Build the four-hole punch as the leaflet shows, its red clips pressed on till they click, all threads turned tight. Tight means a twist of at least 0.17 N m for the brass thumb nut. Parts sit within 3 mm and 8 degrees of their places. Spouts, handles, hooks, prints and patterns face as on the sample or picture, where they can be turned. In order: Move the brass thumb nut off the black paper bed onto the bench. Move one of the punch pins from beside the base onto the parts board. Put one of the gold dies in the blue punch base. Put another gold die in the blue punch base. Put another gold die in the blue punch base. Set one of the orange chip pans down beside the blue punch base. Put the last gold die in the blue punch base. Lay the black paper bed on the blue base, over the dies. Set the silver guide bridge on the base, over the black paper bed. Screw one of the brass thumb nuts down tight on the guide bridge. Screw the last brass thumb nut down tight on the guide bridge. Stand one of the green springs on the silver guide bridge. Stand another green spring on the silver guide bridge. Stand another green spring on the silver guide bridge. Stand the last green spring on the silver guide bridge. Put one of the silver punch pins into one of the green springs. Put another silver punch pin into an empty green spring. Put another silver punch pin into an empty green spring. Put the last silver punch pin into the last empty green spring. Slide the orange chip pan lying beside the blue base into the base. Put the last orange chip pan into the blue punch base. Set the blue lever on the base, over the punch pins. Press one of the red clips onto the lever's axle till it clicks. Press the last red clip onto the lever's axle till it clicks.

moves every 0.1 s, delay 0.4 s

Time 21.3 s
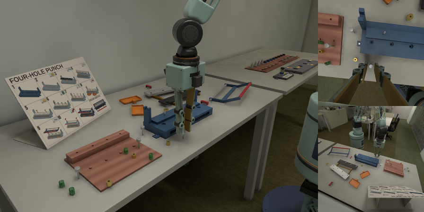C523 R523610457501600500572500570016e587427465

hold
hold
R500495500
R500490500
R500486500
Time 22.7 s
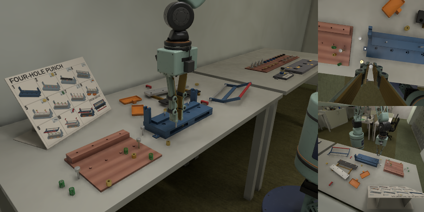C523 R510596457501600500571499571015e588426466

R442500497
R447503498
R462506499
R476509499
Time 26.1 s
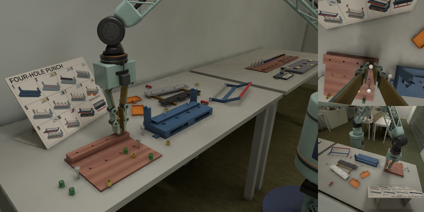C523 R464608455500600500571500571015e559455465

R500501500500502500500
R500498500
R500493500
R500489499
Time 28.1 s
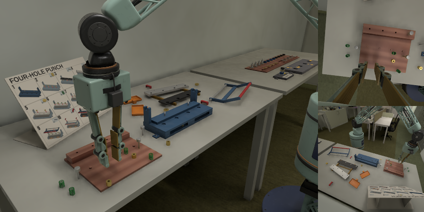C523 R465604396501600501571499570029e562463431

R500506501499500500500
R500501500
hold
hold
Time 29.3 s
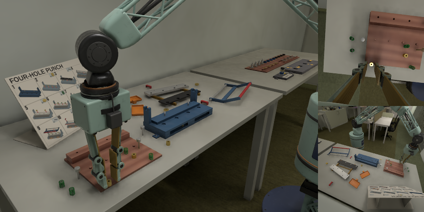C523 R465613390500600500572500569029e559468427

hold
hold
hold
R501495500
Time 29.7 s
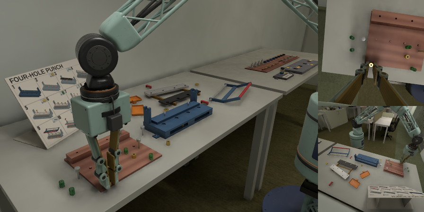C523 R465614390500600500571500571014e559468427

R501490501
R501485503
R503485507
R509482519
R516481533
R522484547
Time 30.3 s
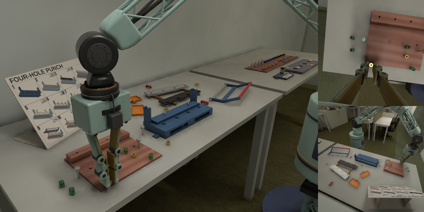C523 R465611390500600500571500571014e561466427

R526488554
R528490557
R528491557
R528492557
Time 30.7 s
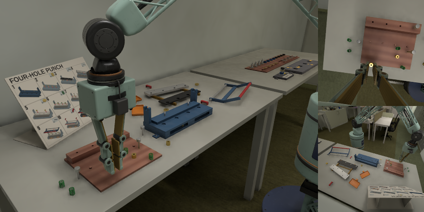C523 R470604400499600500571501571014e566454435

R527493557
R527492557
R528492557
R528492557
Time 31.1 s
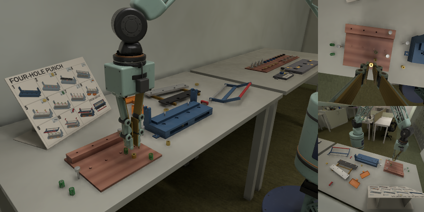C523 R482600424498600498571502571014e574441450

R527494556
R525500553
R523507547
R515513532
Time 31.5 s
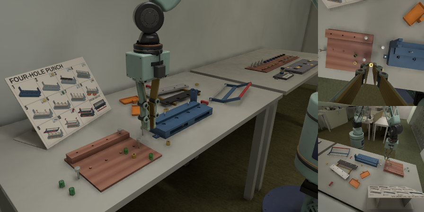C523 R494597448499600499571502571014e582431463

R508517517
R501516506
R500512501
hold
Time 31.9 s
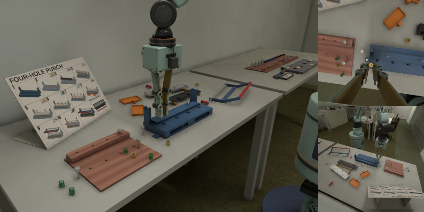C523 R506598470499600498571502571014e586427474

R500502500
hold
R499501500
hold
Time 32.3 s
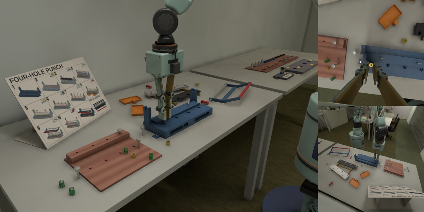C523 R506603472500600500571500571014e583429474

hold
hold
R500504500
R501508500
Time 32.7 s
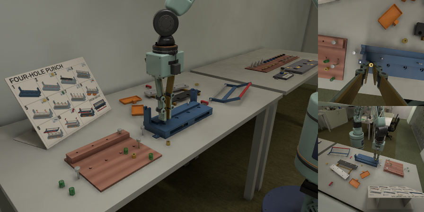C523 R506604472500600500571500571014e583430474

R500510500
R500509499
R500508499
R500506500
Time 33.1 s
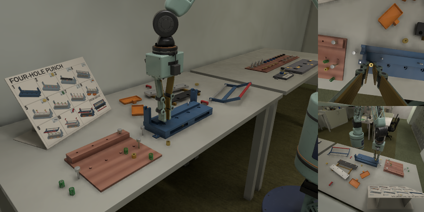C523 R506606472500600500571500571014e582430474

R500504500
hold
hold
R500501500499501500510
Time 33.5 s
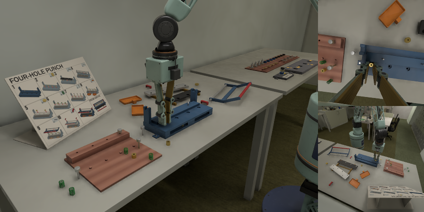C523 R506609472500600500571500571014e580432474

R500500500499502500509
R500500500500502500500
R500498500
R500493500
R500488500
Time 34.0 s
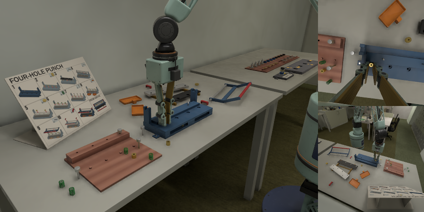C523 R506609472500600499571500570017e580432474

R499485497
R496485492500500500506
R488485477
R479487462
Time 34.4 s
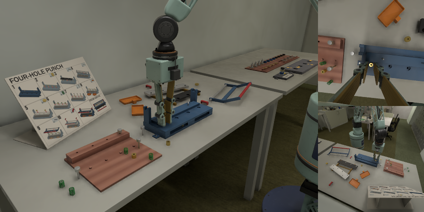C523 R506607472500600500572500569023e581431474

R473492450500499500500
R471497444500499500500
R470500441
R470502441499499500500
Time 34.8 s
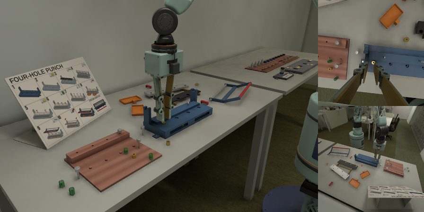C523 R503600465500600500572501569026e582430469

R471507445
R474513451
R482519466498499502500
R490520482
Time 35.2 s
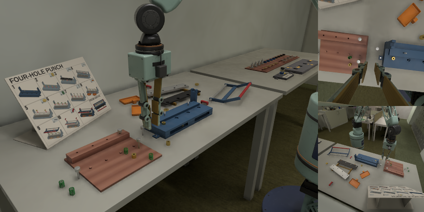C523 R490599442501600501572499570029e576438455

R496517494
R499512499
R500506501499500501500
hold
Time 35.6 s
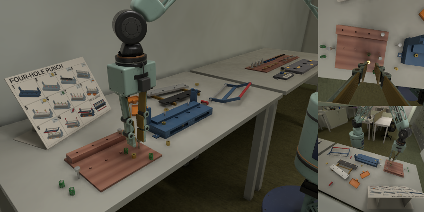C523 R481605424502600501571498571029e569447446

R500500500
hold
R500501500
R500505500500501500500
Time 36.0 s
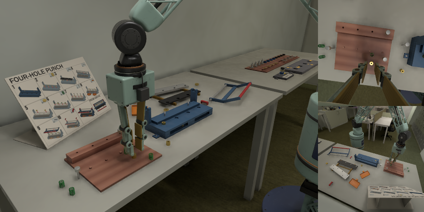C523 R480609423500600500571500571029e568449446

R500510500500503500500
R500513500
R500511500500500500481
R500506500
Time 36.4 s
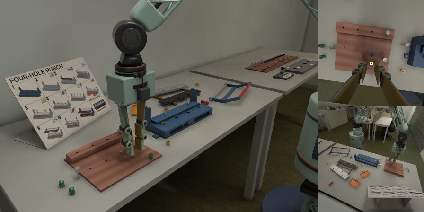C523 R480609423500600500571500571029e567449446

R500502500500498500500
hold
hold
hold
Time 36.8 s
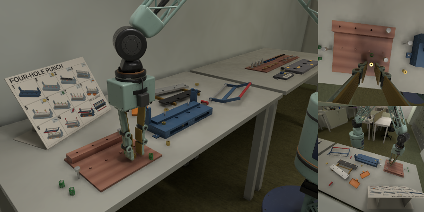C523 R480614423500600500572500569023e566451445

hold
R500495500
R500489500
R501484501500499500500
R503482504
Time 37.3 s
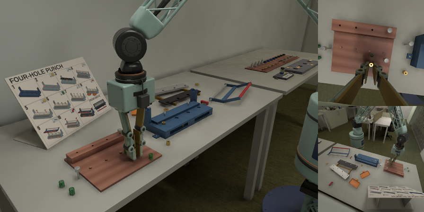C523 R480614423500600500571500571014e566451445

R510476515500500500500
R519471528
R528476541
R534485550
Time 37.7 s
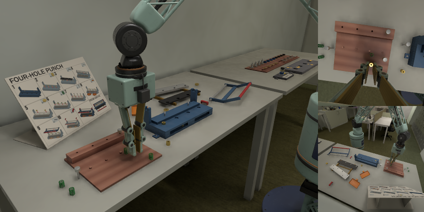C523 R481608424500600500570500571014e568448446

R537493554
R538494554
R537496554
R537496555
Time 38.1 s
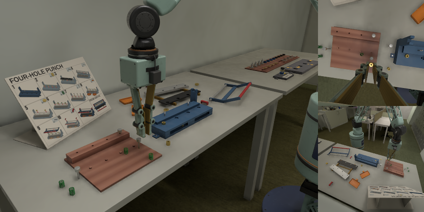C523 R494598442498600499570502571014e579435457

R537496555
R538496554
R538496555
R537497554
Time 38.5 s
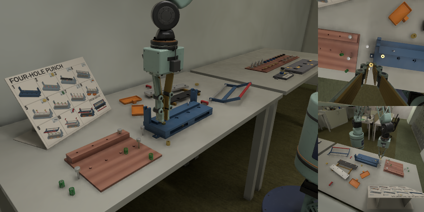C523 R507597462498600498570503571014e588425470

R535503552
R532509546
R522516532
R512519517
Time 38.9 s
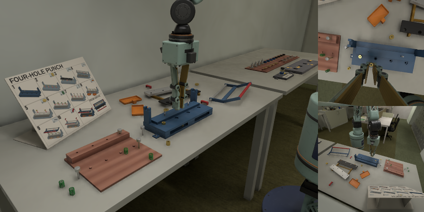C523 R523595485498600498570503571014e598418482

R504517506
R501512502
R499506500
hold
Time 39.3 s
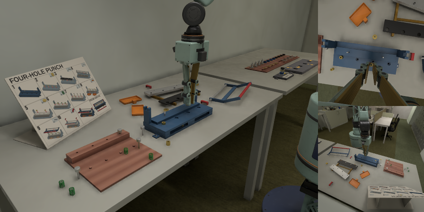C523 R533600499499600498571502571014e599418491

hold
hold
R501504500
R501509500
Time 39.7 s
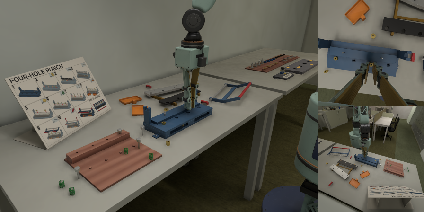C523 R534604499500600500570500571014e596420490

R500511500
R500509500
R500507500
R500506500
hold
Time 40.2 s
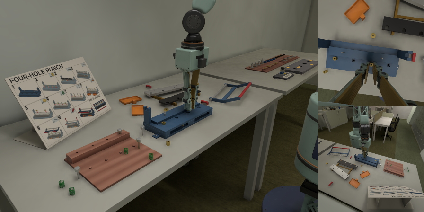C523 R534606499500600500571500571014e594421491

hold
R500501500
hold
R500501500500500500510
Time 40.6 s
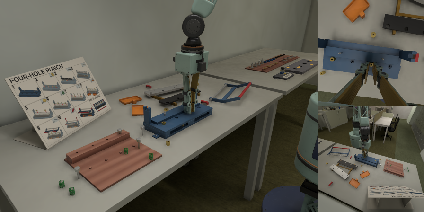C523 R534609499500600500571500571014e592422491

R500501500500501500509
R500501500500503500500
R500500500
R501497500
R500493500
R500489499
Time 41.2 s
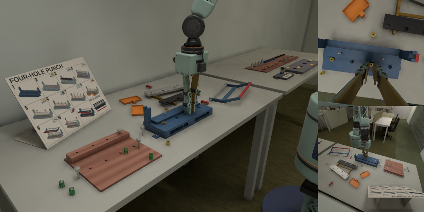C523 R534609499500600500571500570024e592423491

R498486496
R496485491500500500506
R489488475
R481492459500499500500
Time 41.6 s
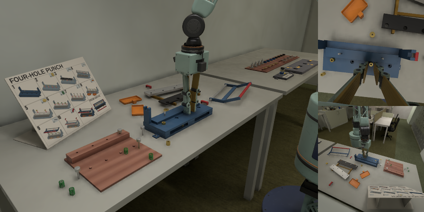C523 R534607499500600500572500569023e594421491

R475499447
R474504442
R473508440499499500500
R473508440
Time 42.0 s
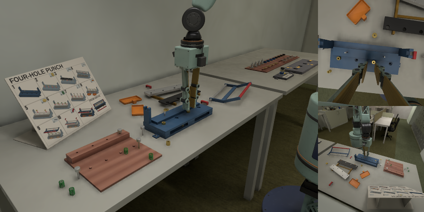C523 R531602492500600500572500569029e596419484

R474509442498499501500
R477510447498499501500
R482512460
R488512474
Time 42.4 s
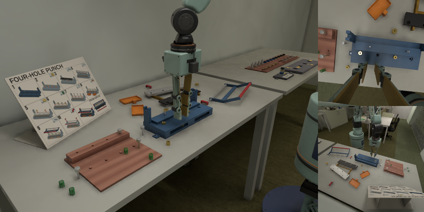C523 R519603468501600501571498570029e588425469

R494511488
R498510496
R500507500
hold
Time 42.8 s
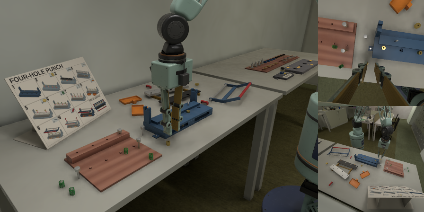C523 R510608448501600502571498571029e582432458

hold
R500505501499501500500
R500510501500502500500
R500513500500502500500
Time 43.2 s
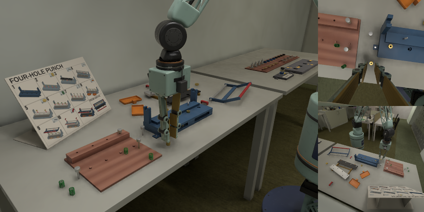C523 R509611446500600500571500571029e580433458

R500510499500501501481
R500506500500499501500
R501502500500497500500
hold
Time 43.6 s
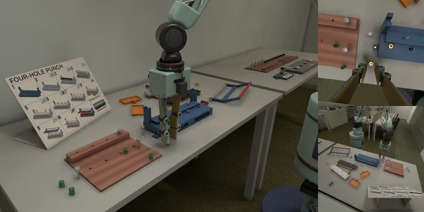C523 R509614446500600500572500569029e578435458

hold
hold
hold
R500495500
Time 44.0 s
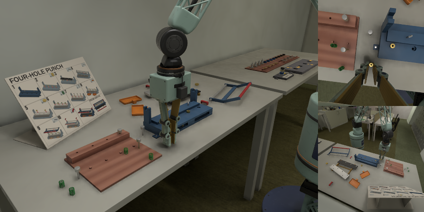C523 R510616446500600500571500571014e578435458

R500489501
R500485501
R501483503
R507478513
R514473526
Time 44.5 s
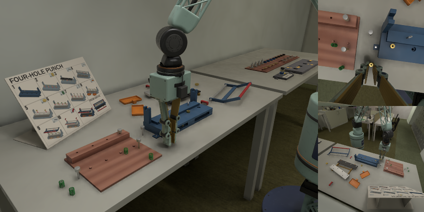C523 R510614446500600500571500571014e579434458

R522476540
R527485550
R531494555
R531496556
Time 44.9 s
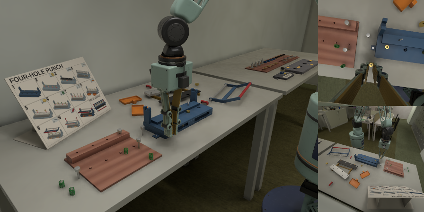C523 R513605452499600500570501571014e586428462

R531498556
R531498556
R531498556
R530498555
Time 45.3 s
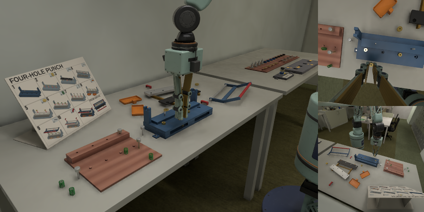C523 R525600474498600498570503571014e595420476

R529500552
R526502547
R519505536
R512508523
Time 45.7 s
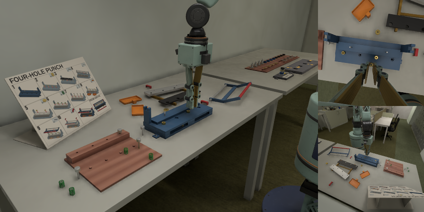C523 R538599497498600498571503571014e602415490

R506510510
R502509503
R499506500
hold
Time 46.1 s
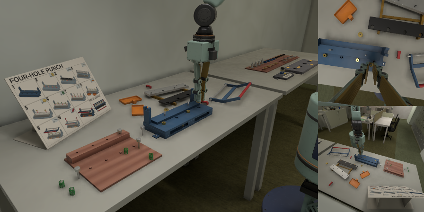C523 R547601513499600498571502571014e606415499

hold
hold
R500505499
R500509499
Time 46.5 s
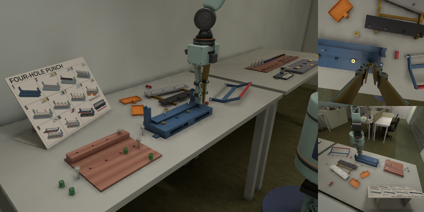C523 R547603513500600500571500571014e603416499

R500511499
R501509499
R500508500
R500506500
R501504500
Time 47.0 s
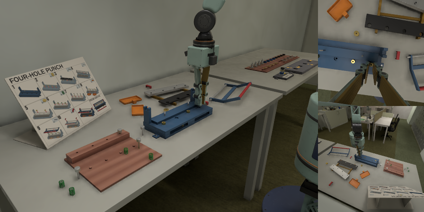C523 R547606513500600500571500571014e601418500

hold
hold
R500501500500501500510
R500501500500503500509
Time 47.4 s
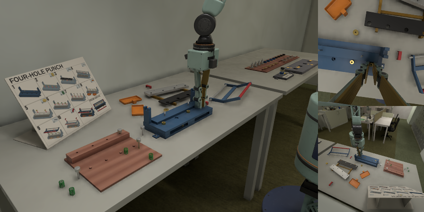C523 R547609513500600500571500571014e599419500

R500500500
R500498500
R500493500
R500489500
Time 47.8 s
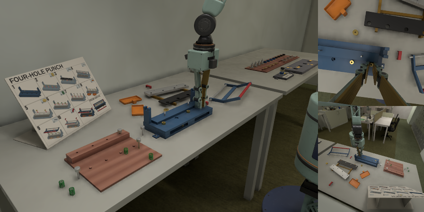C523 R547609513500600500572500569023e599419500

R500486500500498500500
R496485501500495500500
R486481502500490500500
R473479505500485500512
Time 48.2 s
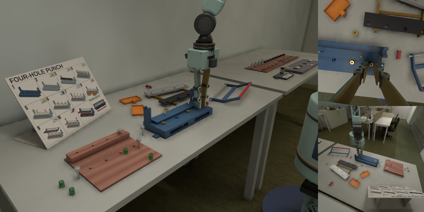C523 R547606513500600500572500569023e601418500

R458486508500480499500
R445497510500477499500
R439506511500476500500
R439510511500475501500
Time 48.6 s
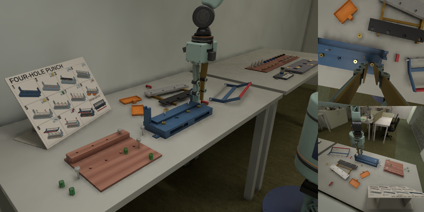C523 R542598514499600500562501578023e605415498

R439512512500475502500
R439513511500476502500
R443513511500477502500
R450514509500480503500
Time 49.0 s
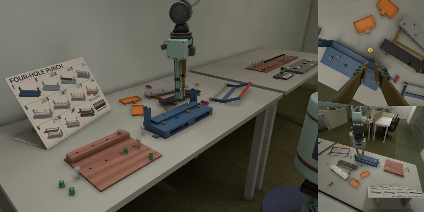C523 R518599519502600500531500595025e591425501

R464514507500485503500
R478513504501490503500
R490512502501495503500
R496510501
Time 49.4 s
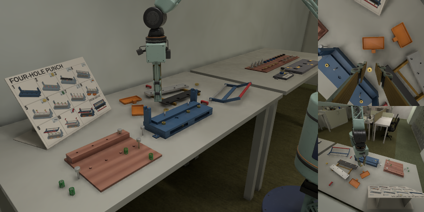C523 R494604523502600499499501600036e576438504

hold
hold
R501500500
hold
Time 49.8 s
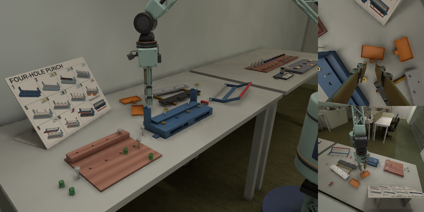C523 R489609524501600500489501599036e572443505

hold
hold
R500504500
R500508500
